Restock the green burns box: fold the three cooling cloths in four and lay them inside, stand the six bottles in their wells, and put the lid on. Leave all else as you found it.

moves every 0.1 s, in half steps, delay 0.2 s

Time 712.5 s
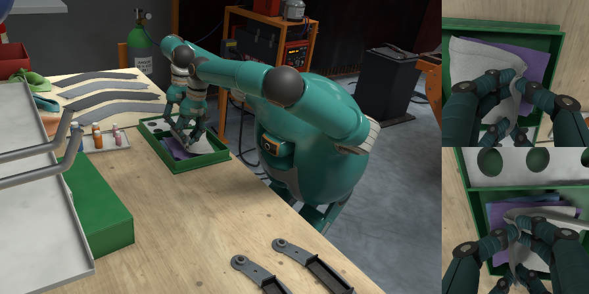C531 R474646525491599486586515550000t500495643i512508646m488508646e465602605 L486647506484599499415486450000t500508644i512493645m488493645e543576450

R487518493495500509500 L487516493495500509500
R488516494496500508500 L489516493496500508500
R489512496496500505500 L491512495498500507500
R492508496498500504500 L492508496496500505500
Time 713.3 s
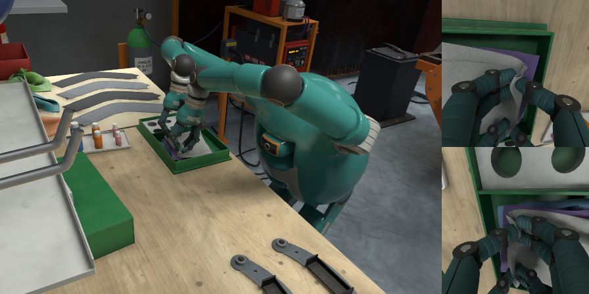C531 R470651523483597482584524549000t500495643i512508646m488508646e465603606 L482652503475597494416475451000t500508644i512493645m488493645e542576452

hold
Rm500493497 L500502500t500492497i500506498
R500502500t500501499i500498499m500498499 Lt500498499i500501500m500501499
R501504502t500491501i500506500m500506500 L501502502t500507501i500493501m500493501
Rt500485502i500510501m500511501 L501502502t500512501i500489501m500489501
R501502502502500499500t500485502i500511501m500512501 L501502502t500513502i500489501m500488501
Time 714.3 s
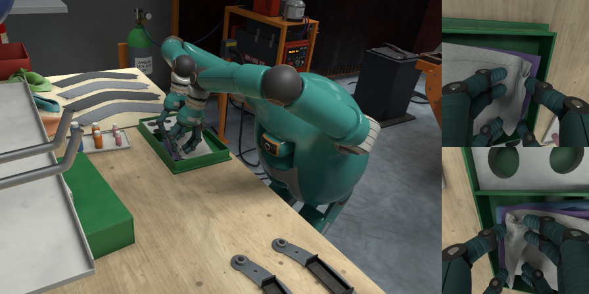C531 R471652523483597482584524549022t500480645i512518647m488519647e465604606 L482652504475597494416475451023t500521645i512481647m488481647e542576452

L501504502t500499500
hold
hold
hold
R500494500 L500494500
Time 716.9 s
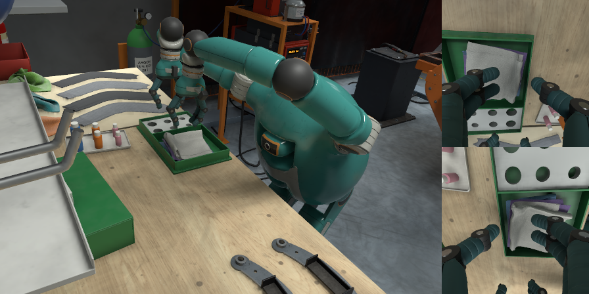C531 R468625528496599489586509550039t500471645i512528647m488528647e465598602 L485626498489599501414491450039t500529645i512472646m488472646e547571449

R488502501502496499500
R475502504502490499500i500499500m500499500
R462502507503486498500t500504499i500497499m500497499
R451502508504482499500t500502500i500498500m500498500
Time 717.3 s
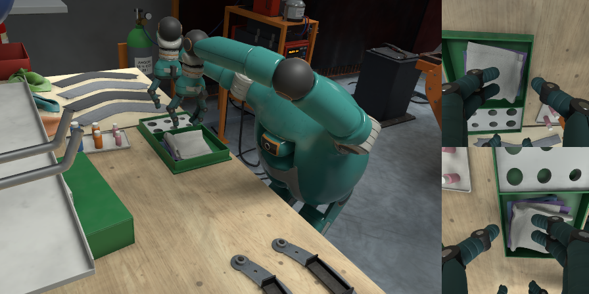C531 R466626528497599490585508552040t500471645i512528647m488528647e465598602 L485626498489599501414491450040t500529645i512472646m488472646e547571449

R443506509504478499500t500504499i500497499m500497499
R439506509503474498500t500501500i500499500m500499500
R439508509503474498500t500503500i500497500m500497500
R441510508504474499500t500501501i500499501m500499501
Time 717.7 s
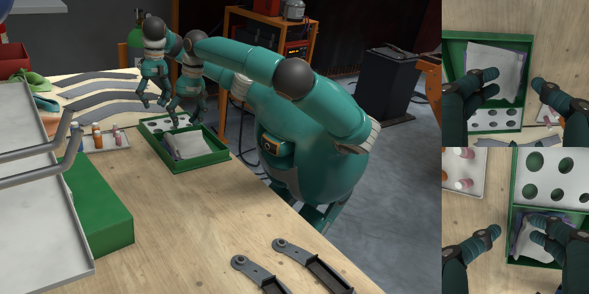C531 R455626530500600492576505564034t500474645i512525646m488525646e464599602 L485626498489599501414491450040t500529645i512472646m488472646e547571449

R443512509506474498500t500502500i500498500m500498500
R443514509505474496500t500499500i500501500m500501500e493502485
R443516509500476497500t500500501i500499500m500499500e496498488
R445518507499476498500t500499500
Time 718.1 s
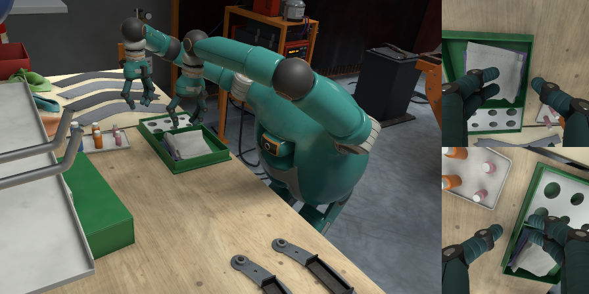C531 R443629532504600496562500579031t500476645i512524647m488524646e462602598 L485626498489599501414491450040t500529645i512472646m488472646e547571449

R449526506498476497500t500504499i500497499m500497499
R451534508498478497500t500501500i500499500m500501500
R455538507498480497500t500504499i500497499m500497499
R461536505498482497500t500507498i500494499m500495499
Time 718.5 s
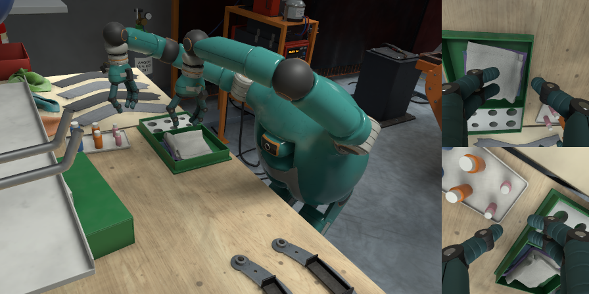C531 R431633533508600496547500588029t500477645i512522646m488523646e461603596 L485626498489599501414491450040t500529645i512472646m488472646e547571449

R470528503499486498500t500511497i500492498m500491498
R480520500499490498500t500498501i500502501m500501501
R490510500500494500500t500494502
hold
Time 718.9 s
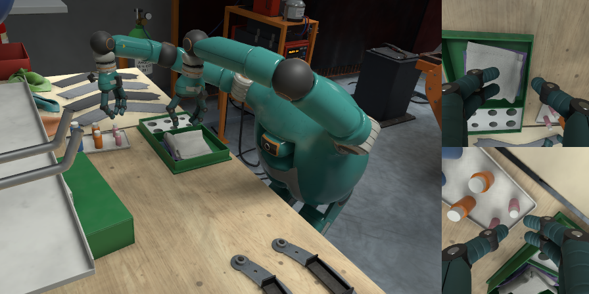C531 R423641534511599496535500594015t500484643i512517645m488517645e459606593 L485626498489599501414491450040t500529645i512472646m488472646e547571449

hold
hold
R500504500
R500510500i500499500m500499500
R500514500t500501500
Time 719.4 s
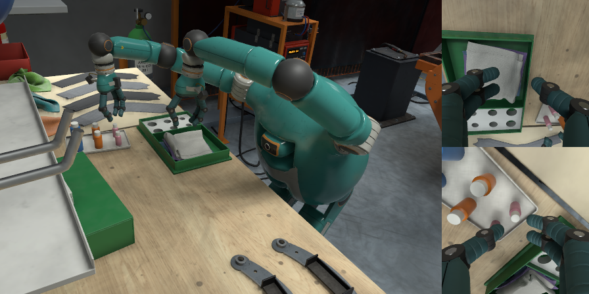C531 R422641534511599496534500594028t500477645i512522647m488522647e459607592 L485626498489599501414491450040t500529645i512472646m488472646e547571449

R500516500t500501500
R500520500t500504499i500497499m500497499
R500522500t500501500i500499500m500499500
R500522500t500503499i500497499m500497499
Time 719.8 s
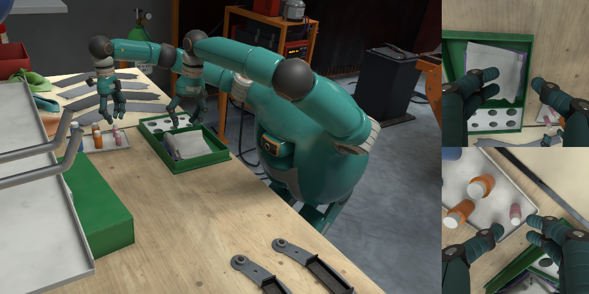C531 R422644534511599496534500594026t500478645i512521647m488521647e459608593 L485626498489599501414491450040t500529645i512472646m488472646e547571449

R500518500t500499501i500500501m500500501
R499514498
R500510500
R500506500m500501500
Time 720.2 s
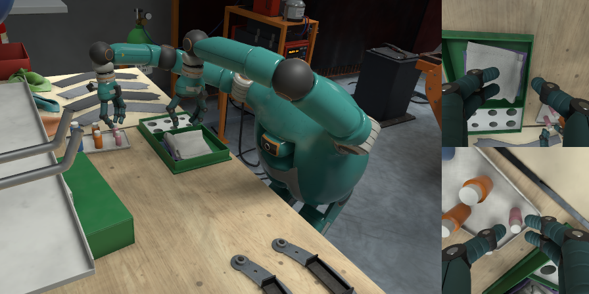C531 R422649534511599496534500594022t500480645i512519646m488519646e459609594 L485626498489599501414491450040t500529645i512472646m488472646e547571449

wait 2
Rt500501500i500498500m500499500
Rt500504499i500496499m500496499
Rt500503500i500498500m500497500
Rt500504499i500497499m500497499
Rt500503500i500498500m500497500
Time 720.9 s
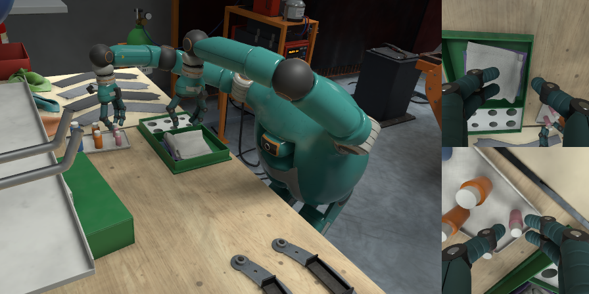C531 R422650534511599496534500594021t500480645i512518647m488519646e459610594 L485626498489599501414491450040t500529645i512472646m488472646e547571449

Rt500502499i500497499m500498499
Rt500505498i500495498m500496499
Rt500501500i500499500m500500501
Rt500503500i500498500m500498500
Rt500497501i500502501m500502501
Rt500502500i500498500m500498500
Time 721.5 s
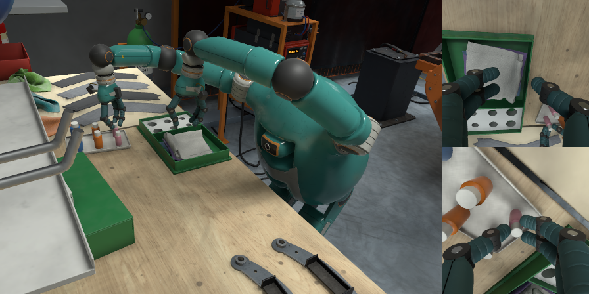C531 R422650534511599496534500594012t500485644i512514646m488515646e459610594 L485626498489599501414491450040t500529645i512472646m488472646e547571449

Rt500501501i500499501
Rt500502500i500499500
Rt500505499i500496499m500496499
Rt500501500i500498500m500499500
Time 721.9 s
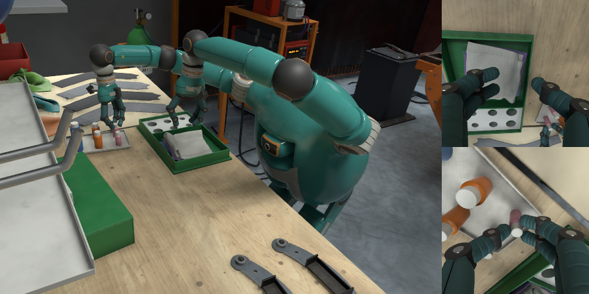C531 R422650534511599496534500594010t500486645i512513647m488514646e459610594 L485626498489599501414491450040t500529645i512472646m488472646e547571449

Rt500504499i500497499m500497499
Rt500506497i500495498m500495498
Rt500507497m500494498
Ri500495498m500494498
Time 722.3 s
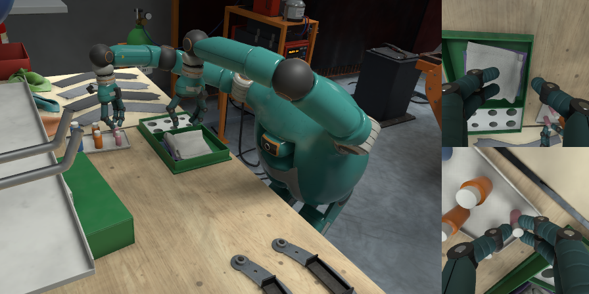C531 R422650534511599496534500594006t500488645i512511646m488512646e459610594 L485626498489599501414491450040t500529645i512472646m488472646e547571449

hold
hold
Ri500496499
hold
hold
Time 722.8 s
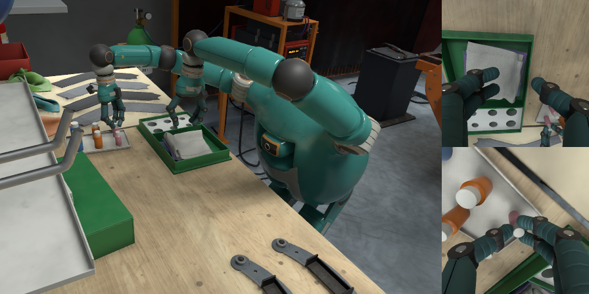C531 R422650534511599496534500594004t500489644i512509646m488511646e459610594 L485626498489599501414491450040t500529645i512472646m488472646e547571449

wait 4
R500490500
R500478500
R504468502
R512462506
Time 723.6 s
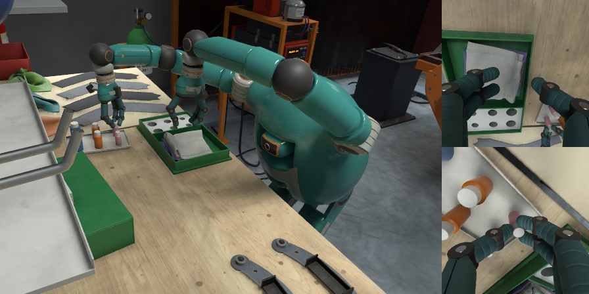C531 R422648534511599496534500594004t500489644i512509646m488511646e459610594 L485626498489599501414491450040t500529645i512472646m488472646e547571449

R527460515
R539464521
R544474524499502498500
R547484524
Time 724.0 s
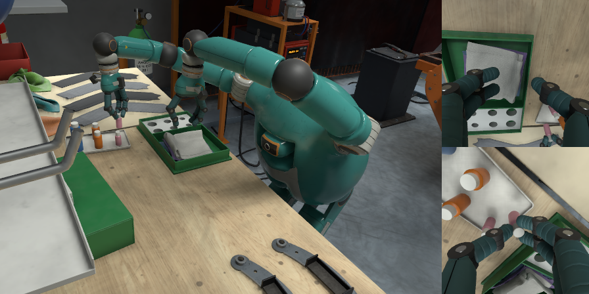C531 R426641536511599496534500594004t500489644i512509646m488511646e460607595 L485626498489599501414491450040t500529645i512472646m488472646e547571449

R548490526
R551492526
R554494527
R552496528
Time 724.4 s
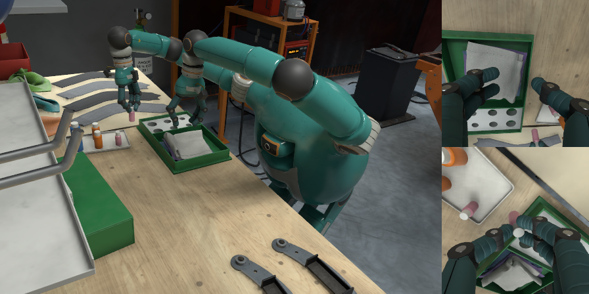C531 R436637542511599496535500594004t500489644i512509646m488511646e464604605 L485626498489599501414491450040t500529645i512472646m488472646e547571449

R552496528
R552496528
R552498528
R552500528
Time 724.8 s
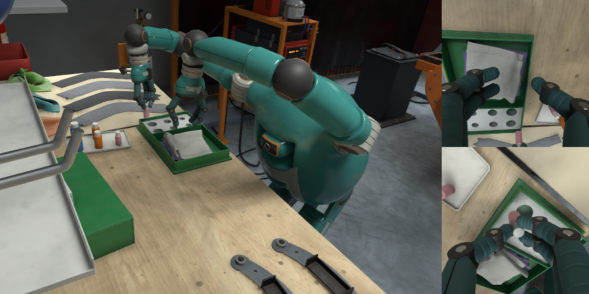C531 R449636549511599496535500594004t500489644i512509646m488511646e472600616 L485626498489599501414491450040t500529645i512472646m488472646e547571449

R554502527
R555502528
R553504530
R552504528
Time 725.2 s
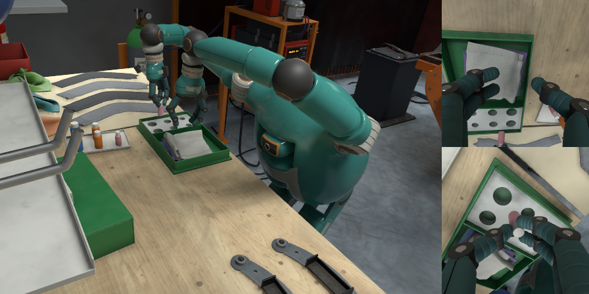C531 R461637555511599496534500594004t500489644i512509646m488511646e482596625 L485626498489599501414491450040t500529645i512472646m488472646e547571449

R550506525e545490531
R546508523e542494528
R540512522
R532516518
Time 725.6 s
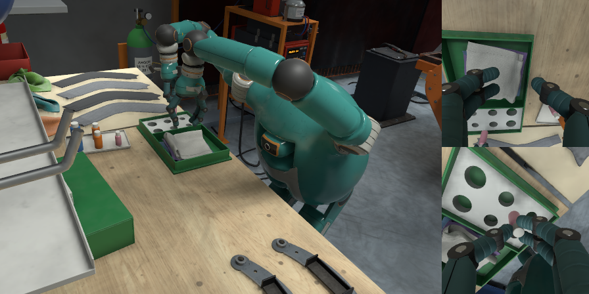C531 R471638560511599496534500594004t500489644i512509646m488511646e489593631 L485626498489599501414491450040t500529645i512472646m488472646e547571449

R524520514
R517518509
R508510504
hold
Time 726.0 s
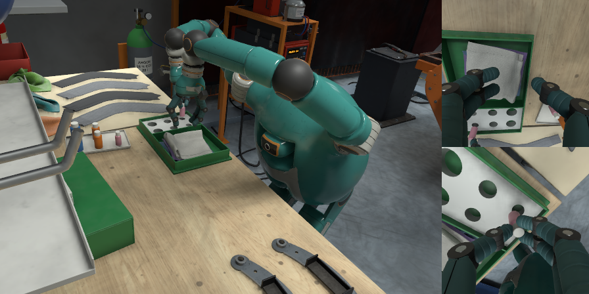C531 R478642564511599496535500594004t500489644i512509646m488511646e499592636 L485626498489599501414491450040t500529645i512472646m488472646e547571449

hold
R500502500503500500500
R499504498506500501500
R496504498508500501500
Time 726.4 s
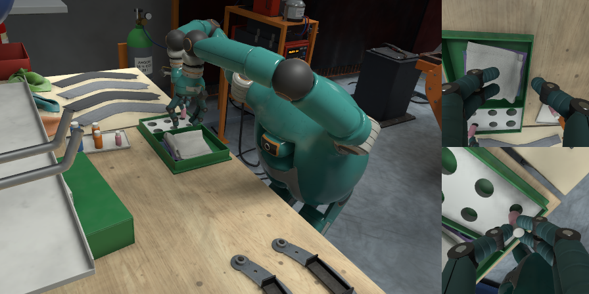C531 R478642564511599496535500594004t500489644i512509646m488511646e499592636 L485626498489599501414491450040t500529645i512472646m488472646e547571449

R497504500510500503500
R499504498510500503500
R499504498508500501500
R499504498508500501500
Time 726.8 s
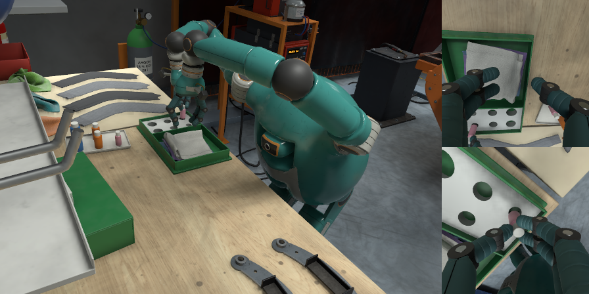C531 R477643564510600502535494594004t500489644i512509646m488511646e495592634 L485626498489599501414491450040t500529645i512472646m488472646e547571449

R499504498508500501500
R499502498506500501500
hold
hold
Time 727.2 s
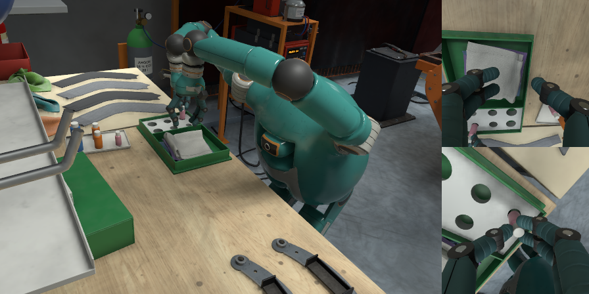C531 R477644564509599508535489593004t500489644i512509646m488511646e491593631 L485626498489599501414491450040t500529645i512472646m488472646e547571449

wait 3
R500502500
hold
R501502502
R500504500
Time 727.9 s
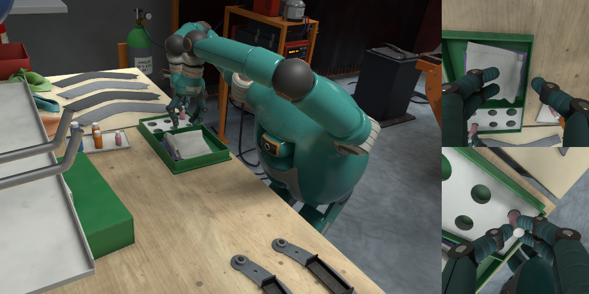C531 R477644564509599509535489593004t500489644i512509646m488511646e490593631 L485626498489599501414491450040t500529645i512472646m488472646e547571449

R500504500
R500504500
R500506500
R500508500
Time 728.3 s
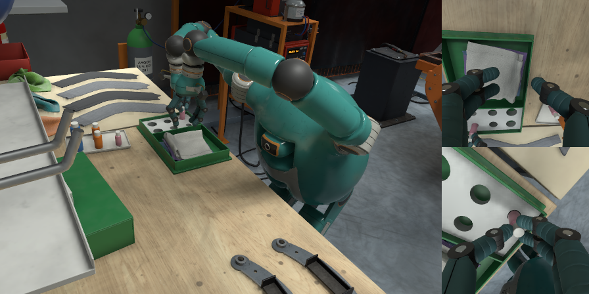C531 R477645564509599509535489593004t500489644i512509646m488511646e490593631 L485626498489599501414491450040t500529645i512472646m488472646e547571449

R500508500
R500508500
R500510500
R500512500
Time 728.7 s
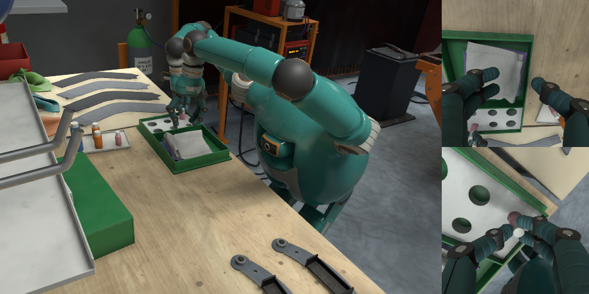C531 R477647564509599509535489593004t500489644i512509646m488511646e490593631 L485626498489599501414491450040t500529645i512472646m488472646e547571449

R501512502
R500510500
R500510500
R500512500
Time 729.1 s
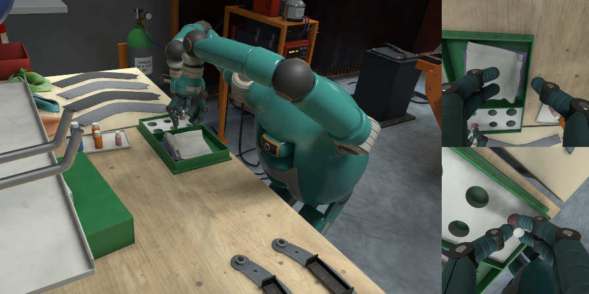C531 R477649564509599509535489593004t500489644i512509646m488511646e491593631 L485626498489599501414491450040t500529645i512472646m488472646e547571449

R500500500
hold
hold
hold
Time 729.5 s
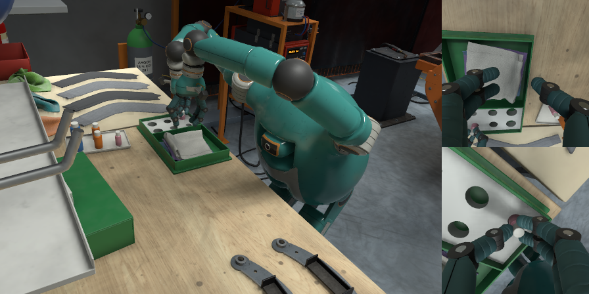C531 R477649564509599509535489593003t500490644i512509646m488511646e491593631 L485626498489599501414491450040t500529645i512472646m488472646e547571449

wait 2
Rt500503499i500497499m500496499
Rt500501500i500499500m500499500
Rt500499500i500501500m500501500
Rt500498500i500503500m500503500
Rt500496500i500504500m500504500
